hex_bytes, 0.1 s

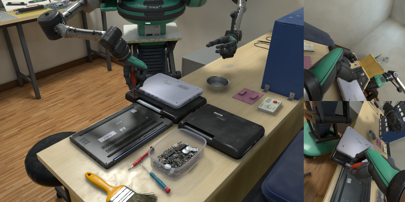R -79 490 938, -6 99 -13, 80 13 58, 9, tips 17 33 124, 24 59 126, 6 56 125, -10 43 56, -22 42 51. L 239 377 1041, -89 2 -46, -46 3 89, 42, tips 15 -18 124, 23 -75 126, 6 -75 125, -10 -40 66, -21 -39 60. Base. Camera 584, -1 51 86, 100 2 0

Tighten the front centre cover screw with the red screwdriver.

800800800800800800FE78008008008008008008008008008008008008008008008008008008008008008FE800800800800800800800800800800800800800800800800800800
